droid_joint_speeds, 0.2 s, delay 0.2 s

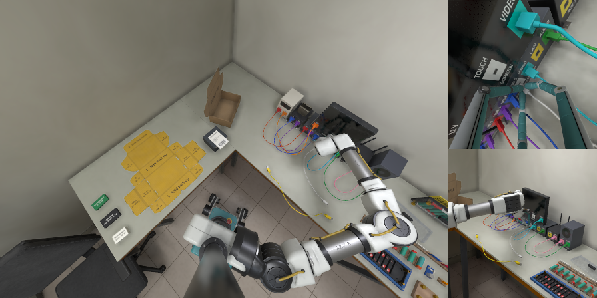R joints 117 51 -120 83 -116 53 67, 790 -381 46, 61 -24 -75, -70 27 -66, 5, tips 0 -4 196, 11 7 198, -9 6 198. Torso joints 234. Base. Camera 159 17 932, 34 16 -93, 42 -91 0

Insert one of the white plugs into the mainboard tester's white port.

[-0.01, 0.00, 0.00, -0.02, 0.01, -0.02, -0.02, 1.00, 0.000, 0.000, 0.000, 0.000, 0.000, 0.000, 0.000, 0.000, 0.000, 0.000, 0.000, 0.000, 0.00]
